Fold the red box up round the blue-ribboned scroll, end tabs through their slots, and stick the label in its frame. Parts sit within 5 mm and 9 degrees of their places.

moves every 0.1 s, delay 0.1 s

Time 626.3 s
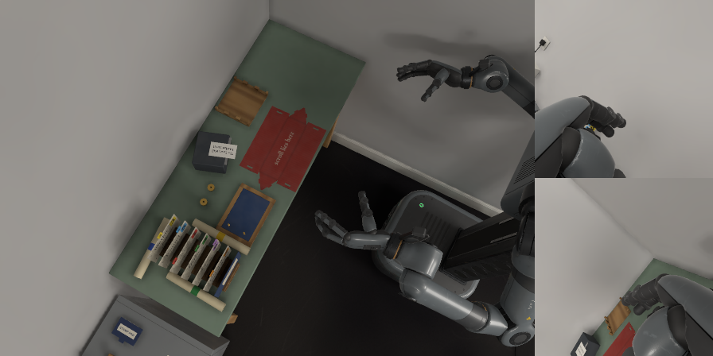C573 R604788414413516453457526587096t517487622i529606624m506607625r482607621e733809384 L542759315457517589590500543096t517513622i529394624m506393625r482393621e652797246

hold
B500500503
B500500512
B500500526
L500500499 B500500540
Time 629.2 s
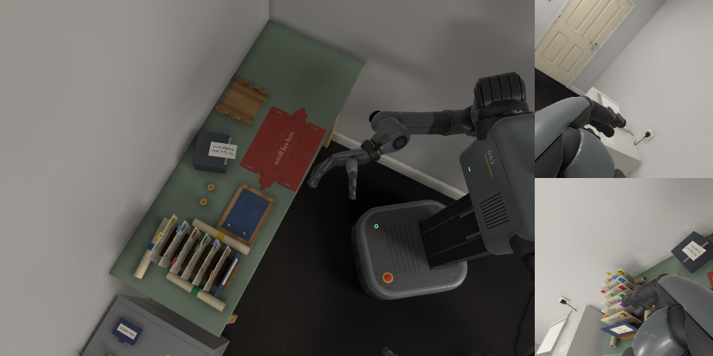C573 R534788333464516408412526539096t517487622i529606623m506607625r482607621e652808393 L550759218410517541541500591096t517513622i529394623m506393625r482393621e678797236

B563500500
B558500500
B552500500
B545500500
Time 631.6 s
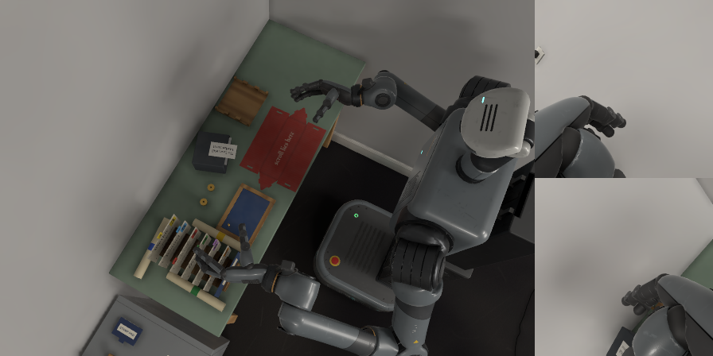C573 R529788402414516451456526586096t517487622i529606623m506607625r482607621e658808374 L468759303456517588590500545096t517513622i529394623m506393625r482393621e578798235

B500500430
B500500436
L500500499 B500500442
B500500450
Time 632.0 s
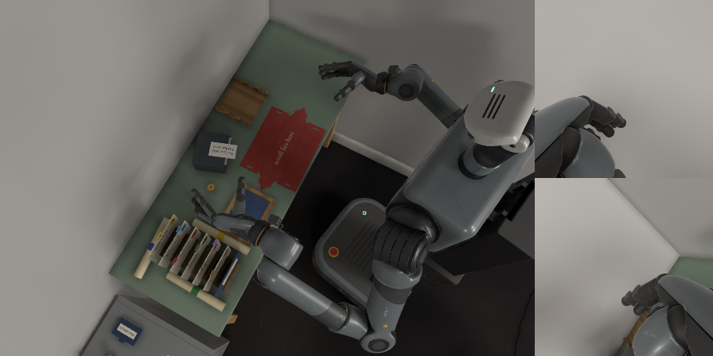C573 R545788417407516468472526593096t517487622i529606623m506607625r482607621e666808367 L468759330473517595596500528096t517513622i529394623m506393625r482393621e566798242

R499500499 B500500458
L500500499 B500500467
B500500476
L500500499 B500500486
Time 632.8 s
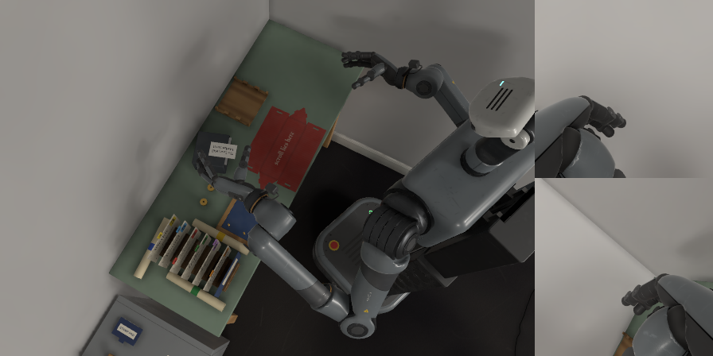C573 R559788425403516481485526596096t517487622i529606623m506607625r482607621e673808358 L470759349486517598599500514096t517513622i529394623m506393625r482393621e554797251

hold
hold
L500499500501500500500
L502497502504501498500
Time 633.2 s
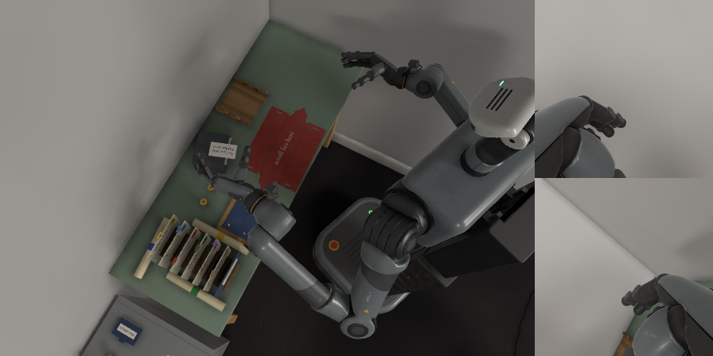C573 R559788425403516481485526596096t517487622i529606623m506607625r482607621e673808359 L470759349486516598599500515096t517513622i529394623m506393625r482393621e554797251

L504494506509502495500e500501501
L506490509515503493500e500501501
L508486510522504489500e501503503
L509482510528505485500e502504505
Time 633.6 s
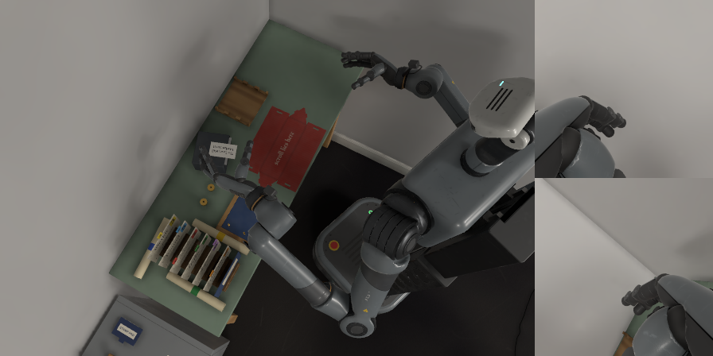C573 R559788425403516481485526596096t517487622i529606623m506607625r482607621e673808359 L473755352490500600599489510096t517513622i529394623m506393625r482393621e554798252

L509478509533506482500e501504506
L507476506538508477500e501505506
L504477502543509473500e502505507
L500479497546509469500e503505508
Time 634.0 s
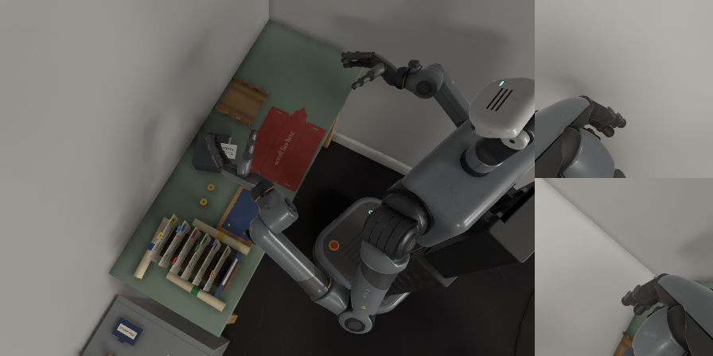C573 R559788425403516481485526596096t517487622i529606623m506607625r482607621e673809359 L476742355491444583587456480096t517513622i529394623m506393625r482393621e555800255

L495484492549510465500e503506509
L489493487552511462500e503507509
L483504485555511458500e503507510
L479517485556511456500e503507511
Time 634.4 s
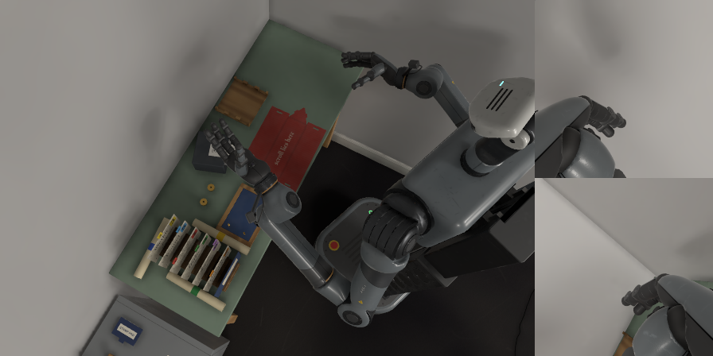C573 R559788425403516481485526596096t517487622i529606623m506607625r482607621e673809359 L470738347455415526549452428096t517513622i529394623m506393625r482393621e556803259

L478531487557509455500e504507511
L480546490557507453500e505506511
L485558496556505453500e505506511
L492568503554502453500e505506511
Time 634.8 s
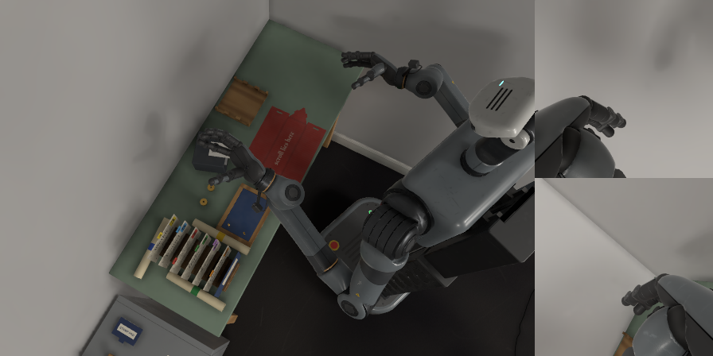C573 R559788425403516481485526596096t517487622i529606623m506607625r482607621e673808358 L459759342409466477522507403096t517513622i529394623m506393625r482393621e558806264

L501574509551499454500e504506511
L511576514547495455500e504505511
L521574518542492456500e504505511
L529570520536489458500e503504510
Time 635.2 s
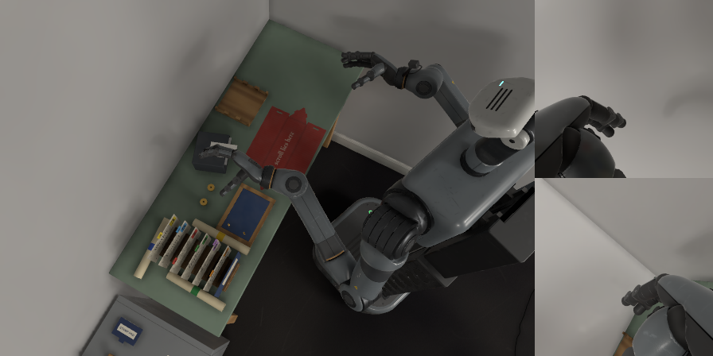C573 R559788425403516481485526596096t517487622i529606623m506607625r482607621e673808359 L464795347416549477549548427096t517513622i529394623m506393625r482393621e560808269

L535565519531487461500e503504509
L539558518525486465500e503503508
L541550516519485469500e503503508
L540541514515486472500e502502508
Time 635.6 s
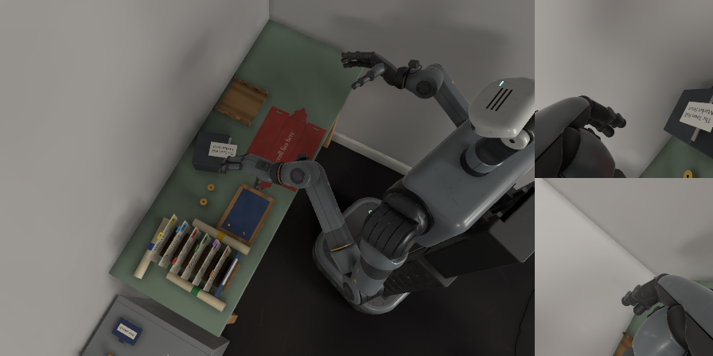C573 R559788425403516481485526596096t517487622i529606623m506607625r482607621e673809358 L482823356459591492584535459096t517513622i529394623m506393625r482393621e562810272

L536532511511488477500e502502507
L531525508507489481500e502502506
L525519506505491485500e501501505
L517512504503494490500e500501503
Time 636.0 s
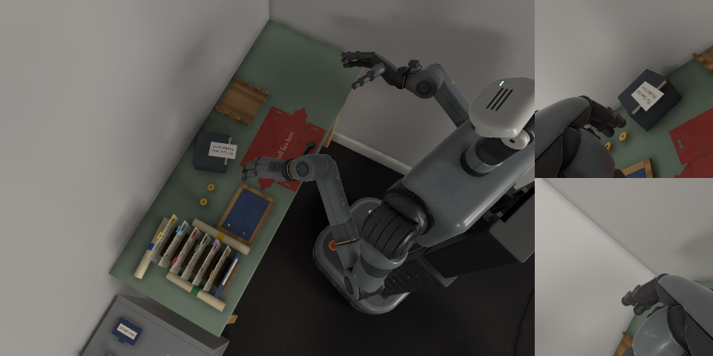C573 R559788425403516481485526596096t517487622i529606623m506607625r482607621e673808359 L496834360486599500596513476096t517513622i529394623m506393625r482393621e563810274

L509506502501497495500e500501501
L504502501
hold
hold
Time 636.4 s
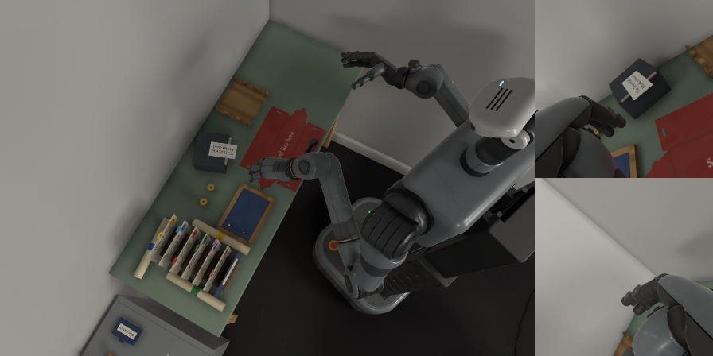C573 R559788425403516481485526596096t517487622i529606623m506607625r482607621e673808359 L500836361493600501598507481096t517513622i529394623m506393625r482393621e563811275

hold
R499499499
R496495497498499503500
R491489493496498507500e500501507
R486482489493496511500e501502513
R482474484489494515500e499502517
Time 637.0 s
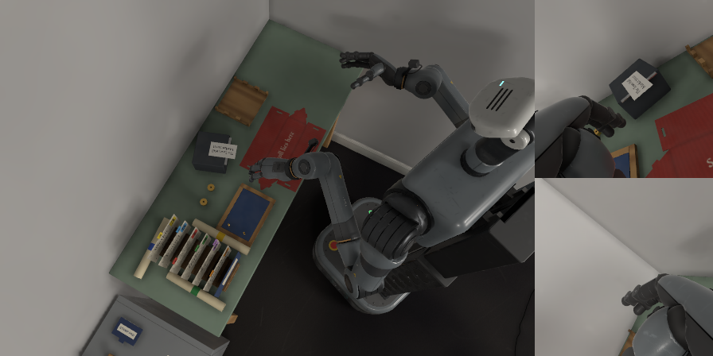C573 R556784423403508478481528594096t517487622i529606623m506607625r482607621e672809361 L500836361493600501598507481096t517513622i529394623m506393625r482393621e563811275

R480468480484492519500e498502521
R479464476480490522500e497502525
R479461473475488523500e496501529
R481461473469485523500e495500533
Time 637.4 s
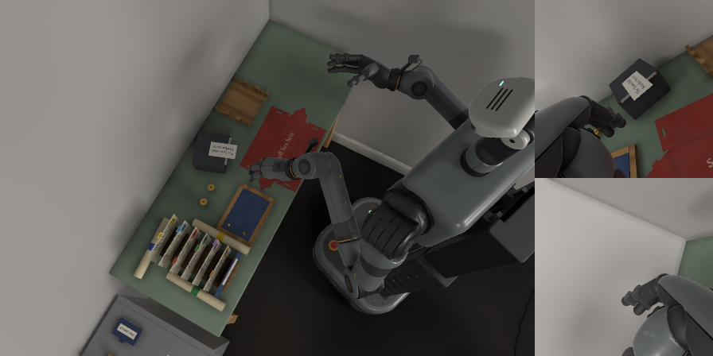C573 R547768413409472468458543580096t517487622i529606623m506607625r482607621e670810372 L500836361493600501598507481096t517513622i529394623m506393625r482393621e563811275

R484464475464484521500e495498537
R485470480459483518500e494496539
R485477486455482516500e491494540 L500500500
R484487494451482511500e490492539
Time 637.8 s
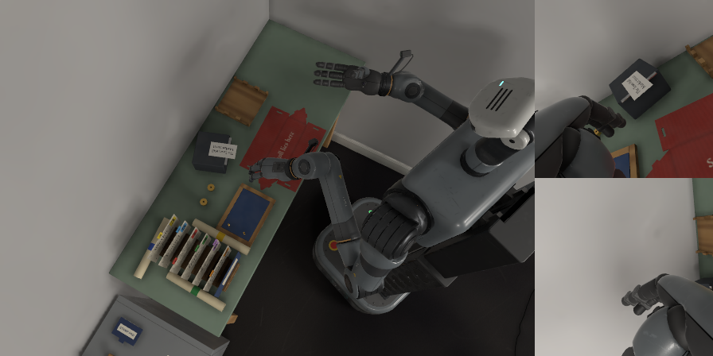C573 R541753404429434474431559542096t517487622i529606623m506607625r482607621e668809384 L500836361493600501598507481096t517513622i529394623m506393625r482393621e563811275

R482496502448482506500e489490537
R480504508445484503500e487489534
R477515514444487499500e486489531
R475524517444489496500e486488529
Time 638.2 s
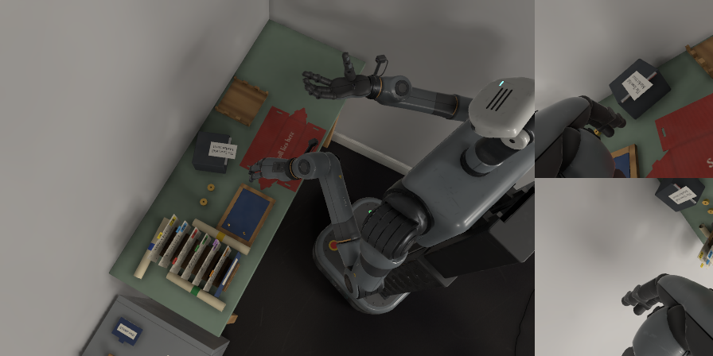C573 R532751406439425523422552465096t517487622i529606623m506607625r482607621e661804403 L500837361493600501598507481096t517513622i529394623m506393625r482393621e563811275

R474531517443491493500e485487527
R474538516443493491500e485487526
R475545514444496489500e484487524
R478549510446499487500e484487521
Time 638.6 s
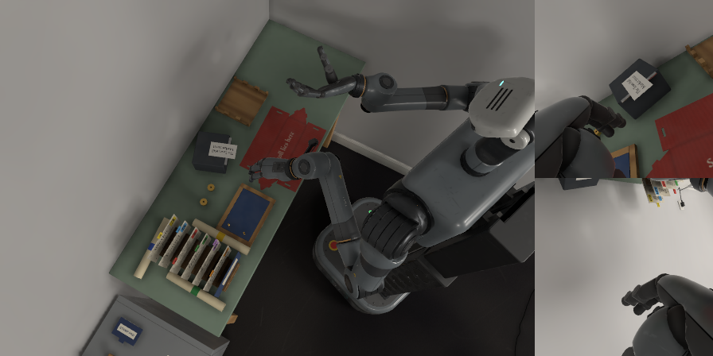C573 R520768415427472562433511426096t517487622i529606623m506607625r482607621e654799413 L500837361493600501598507481096t517513622i529394623m506393625r482393621e563811275

R481553505448501485500e485486520
R486555501451504484500e485485519
R491554498455507482500e485485517
R496553496458508481500e486486516
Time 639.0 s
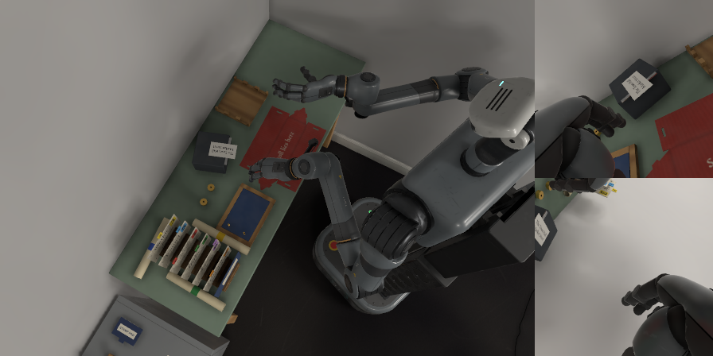C573 R513794416431539560428471436096t517487622i529606623m506607625r482607621e647794421 L500836361493600501598507481096t517513622i529394623m506393625r482393621e563810275

R500551494461510482500e487486515
R505547494466512482500e488487513
R508541494470512482500e489487511
R510537493474512483500e490488510
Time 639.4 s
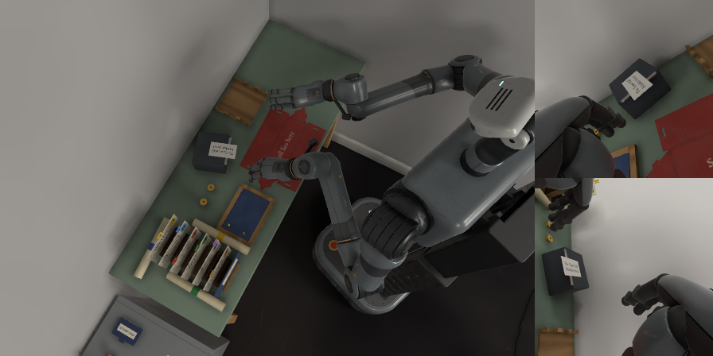C573 R514818413457583534411467468096t517487622i529606623m506607625r482607621e642788426 L500837361493600501598507481096t517513622i529394623m506393625r482393621e563811275

R511531494478512484500e491489509
R512526496481511486500e493490508
R511520496485510488500e494491506
R509516497489508490500e495493505
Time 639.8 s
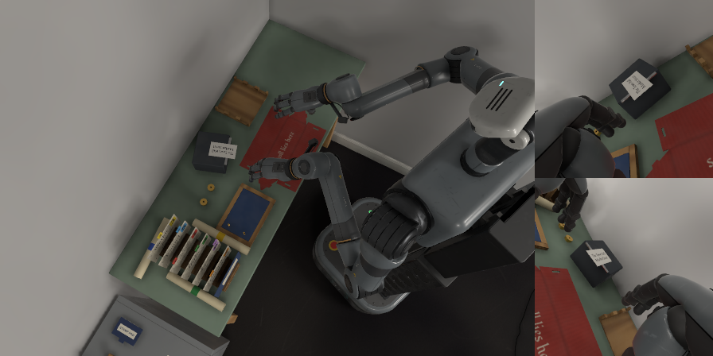C573 R520832410482598510402483493096t517487622i529606623m506607625r482607621e639784429 L500837361493600501598507481096t517513622i529394623m506393625r482393621e563810275

R507511497492506493500e496496503
R505508498495504495500e498497502
hold
hold
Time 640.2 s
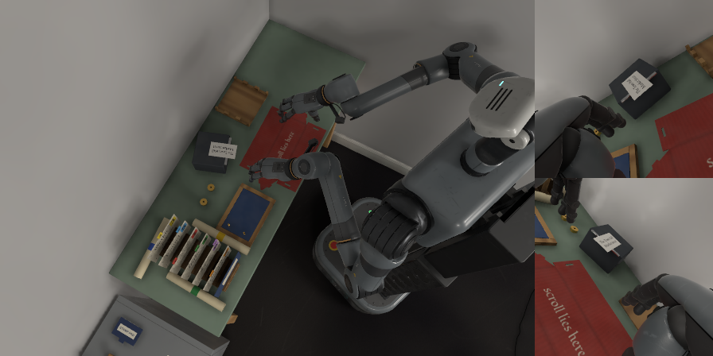C573 R523837408493600500400493502096t517487622i529606623m506607625r482607621e638783430 L500836361493600501598507481096t517513622i529394623m506393625r482393621e563810275

R500500500500500500500
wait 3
Lm500512501r501506501
Lm500543489r503532498
Li500501500m500558465r505561475
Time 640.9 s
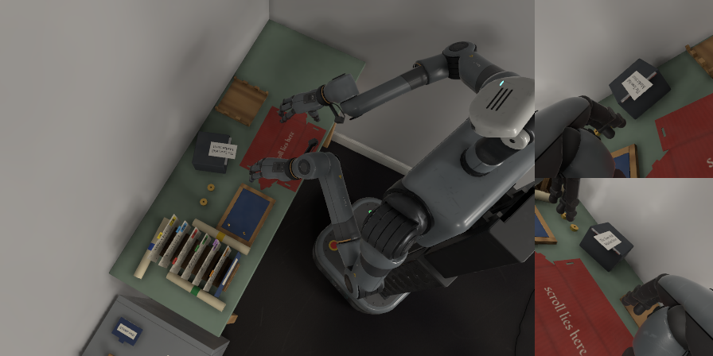C573 R523837408493600500400493502096t517487622i529606623m506607625r482607621e638783430 L500837361493600501598507481094t517513622i529394623m506411624r483405622e563810275

Lm500543456r504555454
Lm500520467r502530451
hold
Lm500502493
